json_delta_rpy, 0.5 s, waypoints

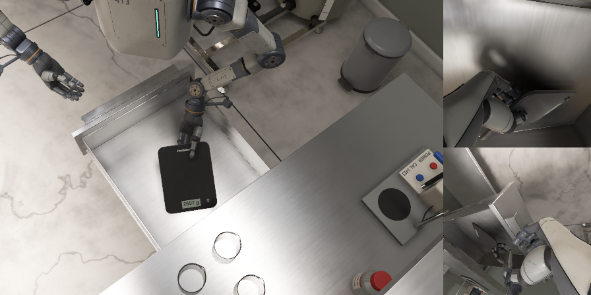R 158 -209 884, 33 94 0, 5 -2 -100, 44, tips 15 17 125, 21 76 125, 4 76 125, -13 77 122, -28 79 110. L 240 166 724, 98 -2 -19, 19 1 98, 8, tips 17 -32 124, 24 -55 125, 4 -55 125, -12 -54 121, -26 -51 109. Camera 783 216 2018, -41 3 -91, -13 99 9

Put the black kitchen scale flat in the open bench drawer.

{"right": {"position": {"x": -0.1, "y": 0.0, "z": 0.0}, "thumb": {"thumb_x": 0.0, "thumb_y": -0.4, "thumb_z": -0.5}, "index": {"index_x": -0.1, "index_y": 0.6, "index_z": -0.5}, "middle": {"middle_x": 0.0, "middle_y": 0.2, "middle_z": 0.0}, "ring": {"ring_x": 0.0, "ring_y": 0.2, "ring_z": 0.0}, "little": {"little_x": 0.1, "little_y": 0.0, "little_z": 0.0}}, "left": {"position": {"x": 0.8, "y": 0.9, "z": -10.4}, "rotation": {"roll": 0.4, "pitch": 12.5, "yaw": -0.3}, "grip": 0.24, "thumb": {"thumb_x": -0.1, "thumb_y": 11.1, "thumb_z": -0.4}, "index": {"index_x": 0.6, "index_y": -11.9, "index_z": 0.0}, "middle": {"middle_x": 0.0, "middle_y": -11.9, "middle_z": 0.5}, "ring": {"ring_x": -0.1, "ring_y": -10.7, "ring_z": 0.0}, "little": {"little_x": -0.7, "little_y": -15.0, "little_z": -0.1}}}
